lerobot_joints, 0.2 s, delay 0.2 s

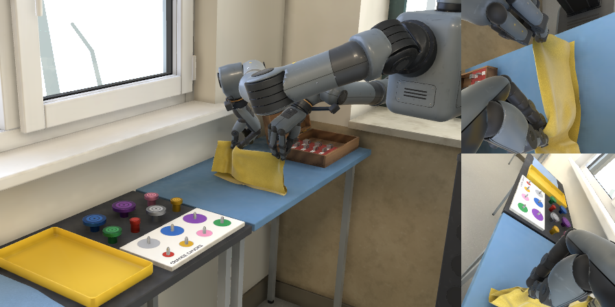R joints 44 23 -71 112 38 -60 8, 405 166 114, 11 2 -99, 16 99 4, 0, tips 15 39 124, 23 46 124, 6 49 125, -14 43 56. L joints 42 59 -49 106 85 -72 -90, 553 186 110, 44 7 -89, 58 74 34, 0, tips 14 -37 124, 23 -47 124, 6 -46 124, -14 -43 56. Torso joints 658. Base. Camera -543 1459 618, 63 -71 -30, -74 -67 3
{"right_j1.pos": 44.3, "right_j2.pos": 23.0, "right_j3.pos": -70.6, "right_j4.pos": 112.3, "right_j5.pos": 37.7, "right_j6.pos": -59.5, "right_j7.pos": 8.5, "right_grip.pos": 0, "right_thumb_x.pos": 14.6, "right_thumb_y.pos": 38.7, "right_thumb_z.pos": 123.6, "right_index_x.pos": 23.4, "right_index_y.pos": 46.5, "right_index_z.pos": 123.6, "right_middle_x.pos": 5.6, "right_middle_y.pos": 48.5, "right_middle_z.pos": 124.7, "right_ring_x.pos": -13.6, "right_ring_y.pos": 42.7, "right_ring_z.pos": 56.4, "left_j1.pos": 41.7, "left_j2.pos": 59.4, "left_j3.pos": -49.2, "left_j4.pos": 106.2, "left_j5.pos": 85.0, "left_j6.pos": -71.8, "left_j7.pos": -90.4, "left_grip.pos": 0, "left_thumb_x.pos": 14.0, "left_thumb_y.pos": -36.6, "left_thumb_z.pos": 124.4, "left_index_x.pos": 23.5, "left_index_y.pos": -46.9, "left_index_z.pos": 123.7, "left_middle_x.pos": 5.6, "left_middle_y.pos": -46.0, "left_middle_z.pos": 123.7, "left_ring_x.pos": -13.5, "left_ring_y.pos": -42.5, "left_ring_z.pos": 56.1, "t1.pos": 658.1, "forward.pos": 0.0, "left.pos": 0.0, "turn_left.pos": 0.0}

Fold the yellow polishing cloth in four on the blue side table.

{"right_j1.pos": 44.3, "right_j2.pos": 22.9, "right_j3.pos": -70.6, "right_j4.pos": 112.2, "right_j5.pos": 37.6, "right_j6.pos": -59.5, "right_j7.pos": 8.5, "right_grip.pos": 0, "right_thumb_x.pos": 22.9, "right_thumb_y.pos": 79.1, "right_thumb_z.pos": 101.4, "right_index_x.pos": 22.0, "right_index_y.pos": 27.4, "right_index_z.pos": 113.6, "right_middle_x.pos": 5.6, "right_middle_y.pos": 28.9, "right_middle_z.pos": 112.0, "right_ring_x.pos": -13.4, "right_ring_y.pos": 42.5, "right_ring_z.pos": 56.6, "left_j1.pos": 41.7, "left_j2.pos": 59.4, "left_j3.pos": -49.2, "left_j4.pos": 106.2, "left_j5.pos": 85.0, "left_j6.pos": -71.8, "left_j7.pos": -90.4, "left_grip.pos": 0, "left_thumb_x.pos": 23.0, "left_thumb_y.pos": -80.5, "left_thumb_z.pos": 100.2, "left_index_x.pos": 21.5, "left_index_y.pos": -26.4, "left_index_z.pos": 112.8, "left_middle_x.pos": 5.6, "left_middle_y.pos": -28.1, "left_middle_z.pos": 111.6, "left_ring_x.pos": -13.4, "left_ring_y.pos": -42.6, "left_ring_z.pos": 56.1, "t1.pos": 658.1, "forward.pos": 0.0, "left.pos": 0.0, "turn_left.pos": 0.0}
